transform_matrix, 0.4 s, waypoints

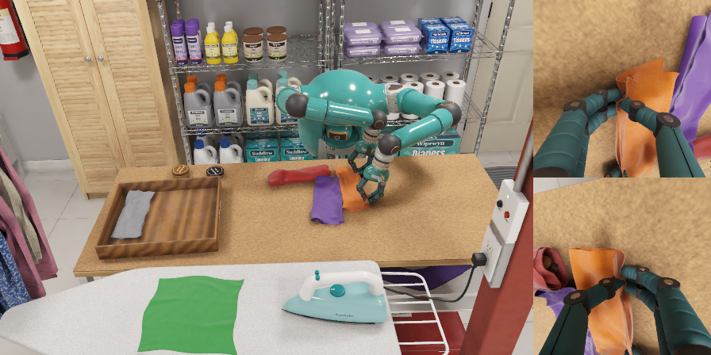R 396 51 22, 1 -26 -97, -7 96 -26, 0, tips 0 -5 142, 12 7 145, -12 8 145. L 572 70 20, 2 -25 -97, 7 -96 25, 0, tips 0 4 142, 12 -8 145, -12 -8 145. Base. Camera 1947 -133 1102, -81 -9 -58, -8 100 -5
right matrix: -0.998 -0.067 0.006 0.396 -0.066 0.964 -0.259 0.051 0.011 -0.259 -0.966 0.022; gripper: 0.000; thumb: 0.000 -0.005 0.142; index: 0.012 0.007 0.145; middle: -0.012 0.008 0.145
left matrix: 0.997 0.073 0.015 0.572 0.075 -0.965 -0.253 0.070 -0.004 0.253 -0.967 0.020; gripper: 0.000; thumb: 0.000 0.004 0.142; index: 0.012 -0.008 0.145; middle: -0.012 -0.008 0.145
base: 0.000 0.000 0.000

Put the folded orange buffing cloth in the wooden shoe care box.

right matrix: -0.996 -0.067 0.062 0.419 -0.081 0.959 -0.271 -0.004 -0.041 -0.275 -0.961 0.156; thumb: 0.000 0.010 0.134; index: 0.012 -0.005 0.139; middle: -0.012 -0.006 0.139
left matrix: 0.988 0.068 0.142 0.594 0.104 -0.961 -0.257 0.015 0.119 0.269 -0.956 0.153; thumb: 0.000 -0.009 0.134; index: 0.012 0.006 0.139; middle: -0.012 0.004 0.139
base: 0.000 0.000 0.001
